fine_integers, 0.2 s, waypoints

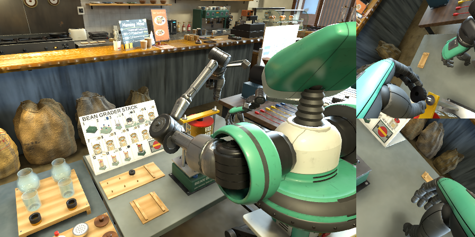R 549 -163 201, -1 -1 -100, 91 43 -1, 40, tips 15 19 125, 21 74 125, 4 74 125, -13 75 122, -27 77 109. L 499 -8 411, 1 0 -100, -88 48 -1, 24, tips 15 -26 124, 24 -65 126, 6 -66 125, -10 -42 56, -22 -42 51. Base. Camera -316 529 790, 82 -35 -45, -39 -92 1
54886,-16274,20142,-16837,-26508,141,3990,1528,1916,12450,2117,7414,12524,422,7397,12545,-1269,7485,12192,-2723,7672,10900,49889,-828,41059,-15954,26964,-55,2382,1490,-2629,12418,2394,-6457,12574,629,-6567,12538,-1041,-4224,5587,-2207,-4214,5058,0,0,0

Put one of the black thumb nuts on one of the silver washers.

54908,-16269,20122,-16837,-26509,144,3979,1533,1924,12451,2118,7442,12536,423,7443,12551,-1266,7489,12189,-2719,7643,10895,49931,-754,40635,-15974,27006,-44,935,1613,-4098,12028,2310,-5702,12358,607,-5819,12318,-1016,-4209,5603,-2138,-4128,5098,2,8,-4
